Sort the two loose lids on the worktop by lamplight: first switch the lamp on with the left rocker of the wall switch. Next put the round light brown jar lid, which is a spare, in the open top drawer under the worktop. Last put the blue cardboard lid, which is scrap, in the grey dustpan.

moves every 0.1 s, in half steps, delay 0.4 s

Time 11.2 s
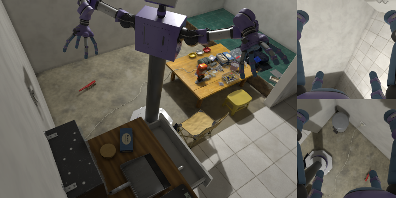C549 R398737560482590461449525582195t500390679i609500679m500609679r391500679 L652669455534550420406526477195t500610679i610500679m500390679r390500679

hold
Rt500509504i495500502m500495502r505500502
Rt500544512i477502509m500477509r523501509
Rt500583508i450504512m499450512r550502512
Rt500610488i439505510m499439510r561503510
Rt500595472i444504503m499444503r556503503
Rt500557474i465502499m500465499r535502499
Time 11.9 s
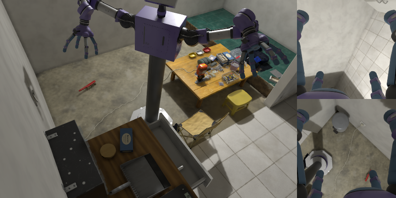C549 R398737560482590461449525582195t500392680i609500679m500609679r391500679 L653669455534550420406526477195t500610679i610500679m500390679r390500679

Rt500522486i490501499m500491500r510501500
Rt500507495i497500499m500497499r503500499
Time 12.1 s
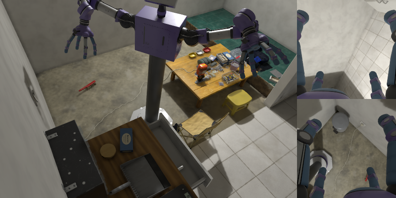C549 R398737560482590461449525582141t500430691i591502687m500591687r409501687 L653669455534550420406526477195t500610679i610500679m500390679r390500679

Rt500495503i493498490m500493490r507499490
Rt500487509i488496469m501489469r512497469
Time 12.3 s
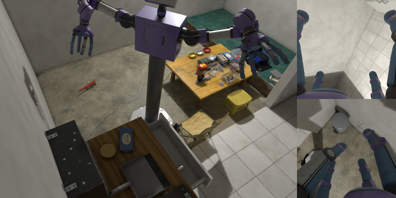C549 R398737560482590461449525582031t500502678i552505692m499552692r448503692 L653669455534550420406526477195t500610679i610500679m500390679r390500679

Rt500480513i495495449m501496449r504497449
Rt500480512i504496455m501504452r496497455
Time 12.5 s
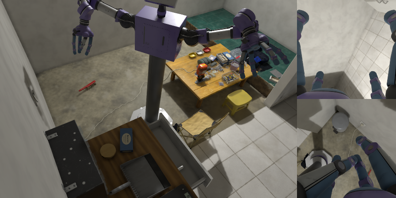C549 R398737560482590461449525582000t500523664i538505690m499538690r462504690 L653669455534550420406526477195t500610679i610500679m500390679r390500679

Rt500480512i510498471m501498467r490499471
Rt500492504i507500492m500503487r494500492
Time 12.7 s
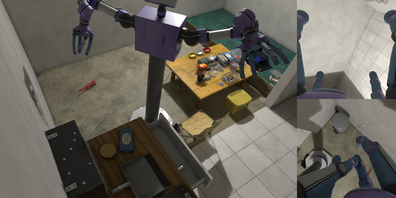C549 R398737560482590461449525582000t500524664i536505689m499536689r464503689 L652669455534550420406526477195t500610679i610500679m500390679r390500679

Ri504500496m500503496r496500496
Rt500498501i502500498r498500497 Lt500499500i499500500m500501500r501500500
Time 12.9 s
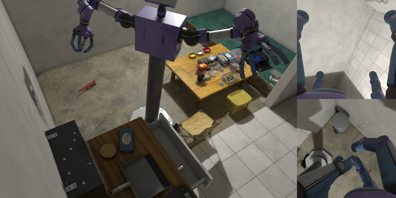C549 R398737560482590461449525582000t500522665i524502662m499535670r476501662 L652669455534550420406526477195t500610679i610500679m500390679r390500679

R497502494498500500500 L497504494500502502500t500488500i488500500m500512500r512500500
R494506481494498499500 L489512485500504504500i488500500m500512500r512500500
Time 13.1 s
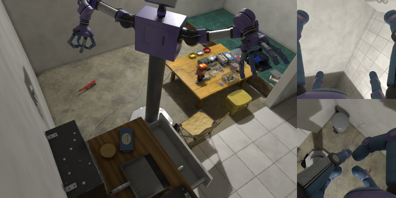C549 R398737560482590461449525582010t500502677i531500635m500532636r468500635 L652669455534550420406526477195t500610679i610500679m500390679r390500679

R487512463488496497500 L481524470499506510500t500489500i489500500m500511500r511500500
R479520442482494494500 L470534457496508516500t500499501i494500501m500506501r506500501
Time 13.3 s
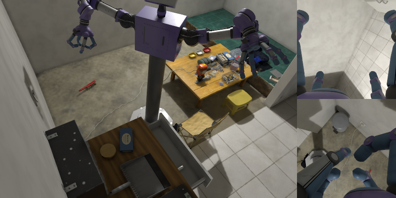C549 R398737560482590461449525582012t500501678i533500634m500533634r467500635 L652669455534550420406526477195t500610679i610500679m500390679r390500679

R473528423476492494500 L459546444496512522500t500484503i472500503m500528503r528500503
R468534411471490493500 L452556433496516526500t500502500i499500500m500501500r501500500
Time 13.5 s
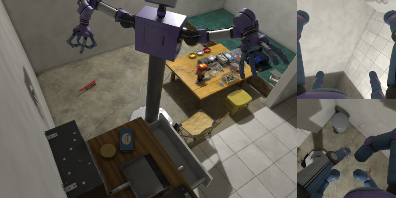C549 R398737560482590460449526582014t500500678i534500632m500534632r466500632 L652669454533550420406526477194t500607679i607500679m500393679r393500679

R467534408469490493500 L450558431496518526500t500501498
R468534417469492493500 L450556435496516524500t500506497
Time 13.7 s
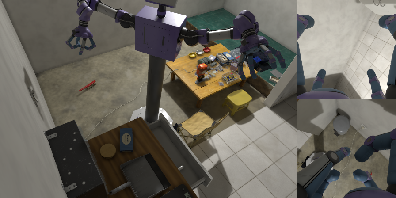C549 R396738554484588455448531579015t500500679i534500632m500534632r466500632 L649672450528551419404521480174t500597679i597500679m500403679r403500679

R469534423468492495500 L454554437494514524500t500500499
R467534425466492497500 L454554437494516524500t500499500i502500499m500498499r498500499
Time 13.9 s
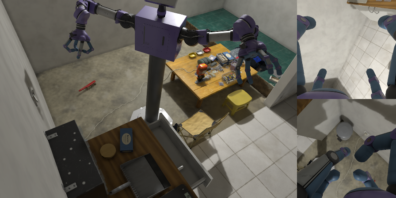C549 R393742545488584447446540574015t500500679i534500632m500534632r466500632 L644678444520552417402512484156t500591681i585500681m500415681r415500681

R465534424464492497500 L452560433494516524500
R463534428462492496500 L450564433494516526500
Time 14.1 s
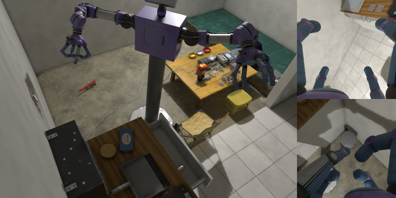C549 R389745535493577437445549567015t500500679i534500632m500534632r466500632 L638684436510552415400503490168t500596679i592500680m500408680r408500680

R460536432462492496500 L446566433491518527500
R460536438462494498500 L446570431491518529500
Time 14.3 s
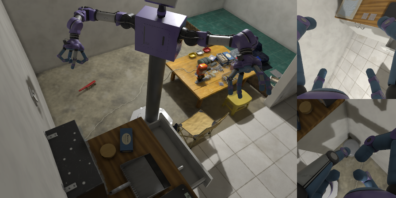C549 R386749528496570429444557560015t500500679i534500632m500534632r466500632 L633690429501551414400494496170t500595679i595500679m500405679r405500679

R461532448460496500500 L446572435491518529500
R462530454460498500500 L446576439489518531500
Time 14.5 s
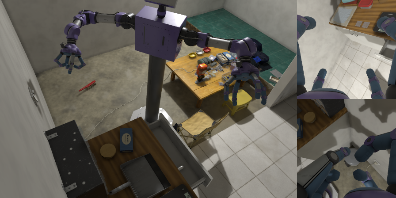C549 R383752521499563422443564552015t500500679i534500632m500534632r466500632 L629695424493549413401487500171t500595679i595500679m500405679r405500679

R462530458460498500500 L445580441489518531500
R465528465460502502500 L447580449487516531500
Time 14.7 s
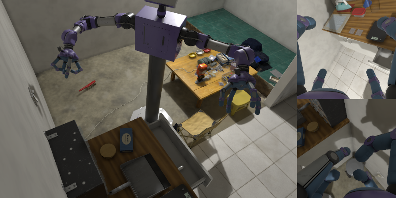C549 R379755514502552415443571541015t500500679i534500632m500534632r466500632 L623703417483546413403477507171t500595679i595500679m500405679r405500679

R467526467459506504500 L444582451487516533500
R473524469461510504500 L446586457485514533500
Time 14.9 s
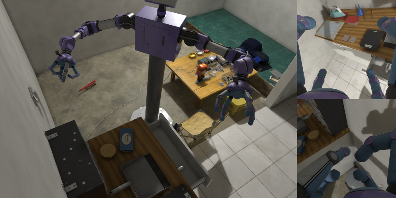C549 R374759507504536407442577527015t500500679i534500632m500534632r466500632 L615712408469539413408464516171t500595679i595500679m500405679r405500679

R477522468464514503500 L445586463485512535500
R483518464468520503500 L443588468485510535500
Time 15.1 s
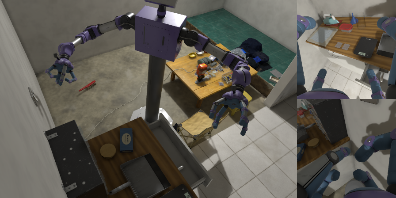C549 R371761503505525403442580518015t500500679i534500632m500534632r466500632 L610719403462533414413456522171t500595679i595500679m500405679r405500679

R491514463472526503500 L439588470485506535500
R502510462476530502500 L432584473487502533500
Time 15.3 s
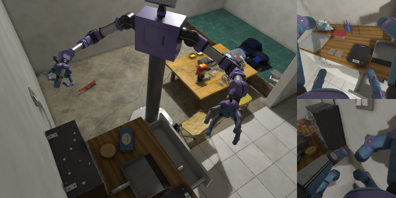C549 R367763499503511401441581507015t500500679i534500632m500534632r466500632 L604727398453524415420447529171t500595679i595500679m500405679r405500679

R508506461480532500500 L428580479489498533500
R514498461482534498500 L421576484491494531500
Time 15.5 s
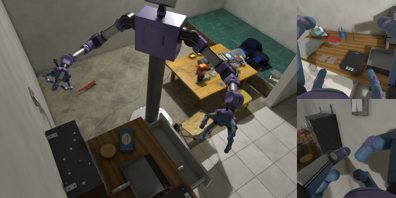C549 R364765496499497400440580498015t500500679i534500632m500534632r466500632 L597736394447513416429439536171t500595679i595500679m500405679r405500679

R517492465484536498500 L417572486495490528500
R517490471488532499500 L421558490500488524500
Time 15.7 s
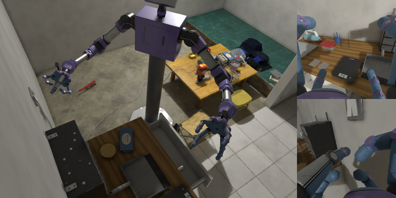C549 R363767491487484402439579495015t500500679i534500632m500534632r466500632 L588748390443498418441431542171t500595679i595500679m500405679r405500679

R517488473492528497500 L428546493504488518500
R516486475496526496500 L430540495504486516500
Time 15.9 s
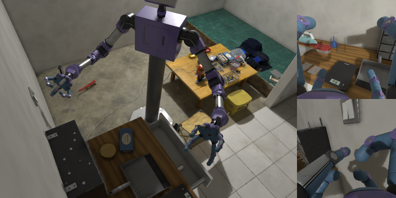C549 R363767486475477406439579497015t500500679i534500632m500534632r466500632 L580756388445488417449426544171t500595679i595500679m500405679r405500679

R519480472499530494500 L416542498506482519500
R521472470499534492500 L406542499510480521500
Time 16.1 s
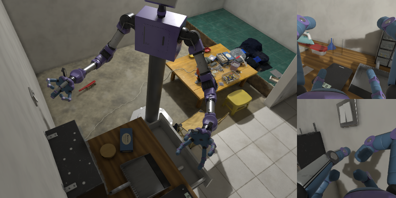C549 R365766483463473411439579501015t500500679i534500632m500534632r466500632 L571763386450482415455422543171t500595679i595500679m500405679r405500679

R521470474501530490500 L416534500510482517500
R516470481503524490500 L431528504511484513500
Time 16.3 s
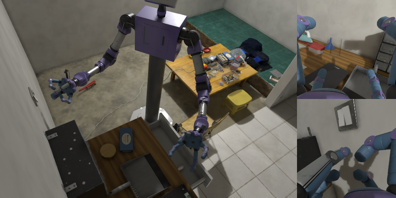C549 R366764480454471416440580505015t500500679i534500632m500534632r466500632 L564767385456480413458418540171t500595679i595500679m500405679r405500679

R514472483505520490500 L437524504511486511500
R516468481507518489500 L425524505515486513500
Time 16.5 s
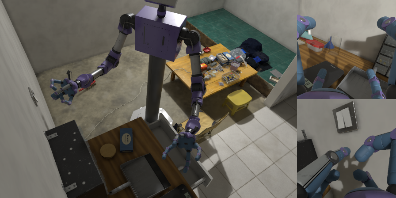C549 R368762478444472422443581512015t500500679i534500632m500534632r466500632 L554772385463479409462414535171t500595679i595500679m500405679r405500679

R520464482511518485500 L409526507518482518500
R517468486511514487500 L405524511522484518500
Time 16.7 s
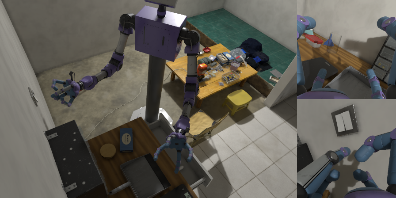C549 R369759476437474427446583517015t500500679i534500632m500534632r466500632 L548775385469480407465411530171t500595679i595500679m500405679r405500679

R513478489509510491500 L412518514523488514500
R509488495 L435514512519492510500
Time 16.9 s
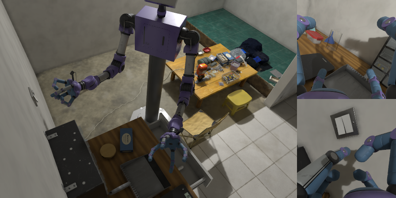C549 R371756473429478433452585524015t500500679i534500632m500534632r466500632 L539778386477484404468408523171t500595679i595500679m500405679r405500679

L457510508513496507500
L478504504508498503500
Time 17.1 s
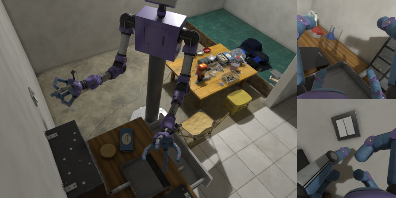C549 R373752472424485437459586530015t500500679i534500632m500534632r466500632 L529781387484490402474405514171t500595679i595500679m500405679r405500679

hold
hold
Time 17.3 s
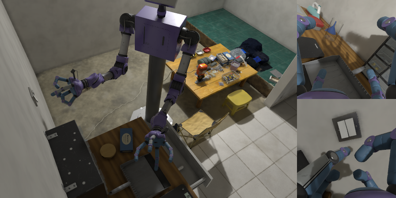C549 R374750471422488439461586533015t500500679i534500632m500534632r466500632 L522782388488495401477403507171t500595679i595500679m500405679r405500679

hold
R490494483 L496500502504500502500
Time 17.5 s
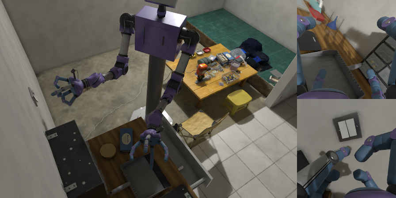C549 R374750471421489439462586534015t500500679i534500632m500534632r466500632 L517784389490500401480402502171t500595679i595500679m500405679r405500679

R479490464 L488500503508500505500
R462488452 L473498506513500507500
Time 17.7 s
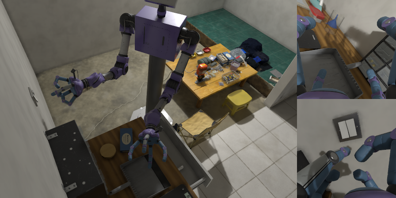C549 R374750471421489439462586534015t500500679i534500632m500534632r466500632 L516784389490502401480402500171t500595679i595500679m500405679r405500679

R453488449 L461498510521500508500
R450490457 L448498515527502511500
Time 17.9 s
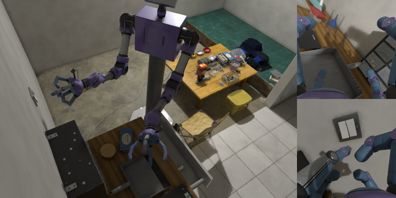C549 R374750470421489439462586534015t500500679i534500632m500534632r466500632 L516784389490502401480402500171t500595679i595500679m500405679r405500679

R457494468 L440500518531506511500
R466498477 L438502522533508511500
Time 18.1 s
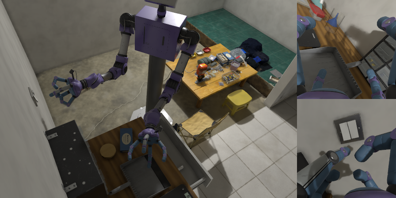C549 R371749466421489439462586534015t500500679i534500632m500534632r466500632 L514784389490505401482402496171t500595679i595500679m500405679r405500679

R473502483 L438502522535508513500
R483502488 L439506524535506513500
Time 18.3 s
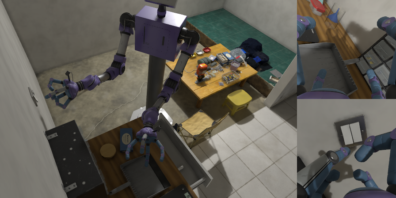C549 R365747460421489439462586534015t500500679i534500632m500534632r466500632 L510784391489514402485402488171t500595679i595500679m500405679r405500679

R489500493 L439506526533506511500
R496502498502500498500 L437506526533508511500
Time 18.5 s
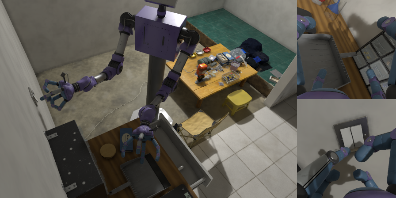C549 R362747458421489439462586534015t500500679i534500632m500534632r466500632 L505784392487522403488403480171t500595679i595500679m500405679r405500679

R509506509 L439508526533508513500
R532506527t500497502 L441508531533508513500
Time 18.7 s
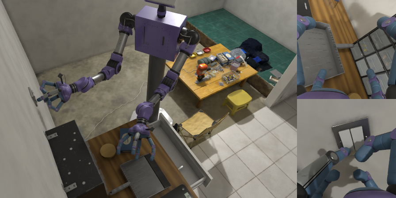C549 R359747456421489439462586534013t500501678i534500632m500534632r466500632 L498785395483533407492406468171t500595679i595500679m500405679r405500679

R552504547 L443510533533508513500
R562508564 L445508533533508513500
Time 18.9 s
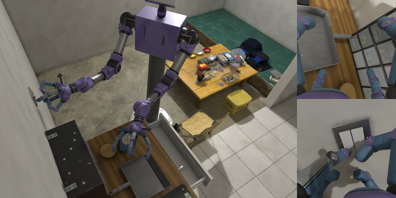C549 R359746456421489439462586533011t500503677i534500632m500534632r466500632 L489786399478546414496411454171t500595679i595500679m500405679r405500679

R563510574t500501500 L443510533533508513500
R561510578 L442510535533508513500
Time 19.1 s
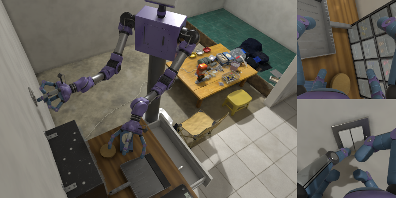C549 R360747457421490439462586534014t500500678i534500632m500534632r466500632 L482788402473555421499418443171t500595679i595500679m500405679r405500679

R557508572 L444510535533508513500
R543506556 L453508534529508511500
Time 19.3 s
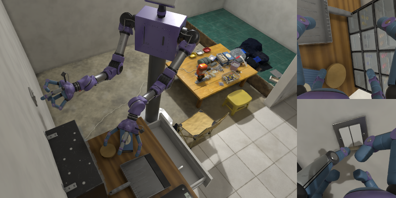C549 R365747461421490439462586534015t500499679i534500632m500534632r466500632 L477789406470561427501423436171t500595679i595500679m500405679r405500679

R526504539 L461506528523508508500
R512502519 L470506521517504508500
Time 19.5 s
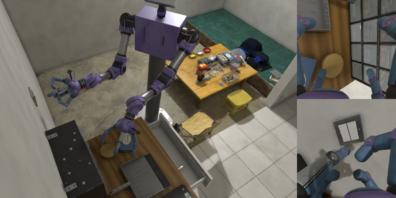C549 R374749471422490439462586534015t500500679i534500632m500534632r466500632 L469790411463569438503434425171t500595679i595500679m500405679r405500679

L481502512512502505500
L491502507506502503500
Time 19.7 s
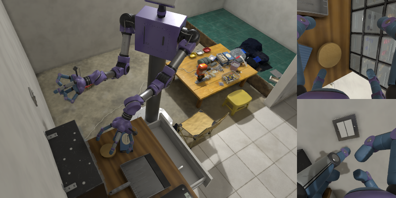C549 R378749477422490439462586534014t500500679i534500632m500534632r466500632 L464791414459573445504441419171t500595679i595500679m500405679r405500679

hold
hold
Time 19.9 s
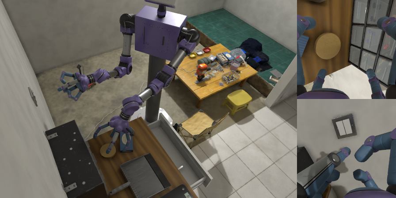C549 R382750481422490439462586534014t500500679i534500632m500534632r466500632 L460792417456576453503449414171t500595679i595500679m500405679r405500679

hold
L496506496500500504500
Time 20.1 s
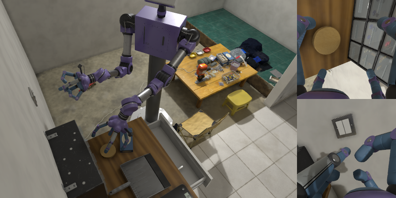C549 R382750482421490439462586534014t500500679i534500632m500534632r466500632 L457793419454577457504453412171t500595679i595500679m500405679r405500679

L491514493497502508500
L481528488493504515500
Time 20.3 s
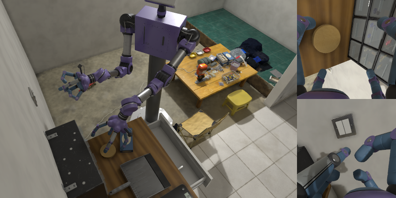C549 R382750482421490439462586534014t500500679i534500632m500534632r466500632 L457793419453578457503453412171t500595679i595500679m500405679r405500679

L475538486488504519500
L477546484486502519500
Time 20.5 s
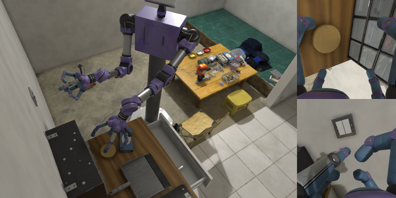C549 R382750482421490439462586534014t500500679i534500632m500534632r466500632 L457793419453577457503453412171t500595679i595500679m500405679r405500679

L479546484488500519500
L485544487491498513500
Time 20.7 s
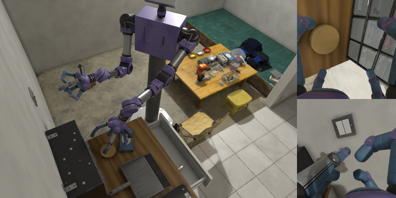C549 R382750482421490439462586534014t500500679i534500632m500534632r466500632 L455795418448573456505452413171t500595679i595500679m500405679r405500679

L489538489493496505500t500493500i494500500m500506500r506500500
L490526495496498502500t500487500i488500500m500512500r512500500
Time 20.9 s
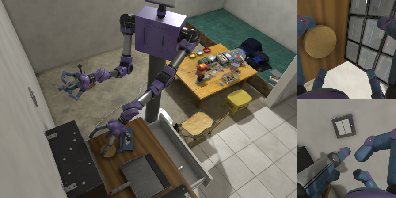C549 R382750482421490439462586534014t500500679i534500632m500534632r466500632 L452800416443568454507448415171t500595679i595500679m500405679r405500679

L494516497i488500500m500512500r512500500
L498508498i488500500m500512500r512500500
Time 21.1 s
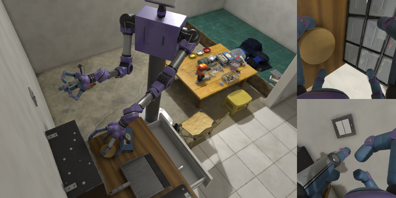C549 R382750482421490439462586534014t500500679i534500632m500534632r466500632 L450804415440564452510446416171t500595679i595500679m500405679r405500679

Lt500497500i495500500m500505500r505500500
Lt500497500i496500500m500505500r504500500
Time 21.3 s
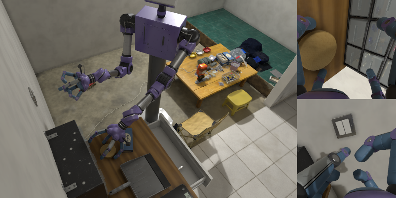C549 R382750482421490439462586534014t500500679i534500632m500534632r466500632 L449807414440562450512445417165t500592679i593500679m500407679r407500679

Lt500495500i500499500m501500500r505500500
Lt500504500i496500500m500504500r503500500
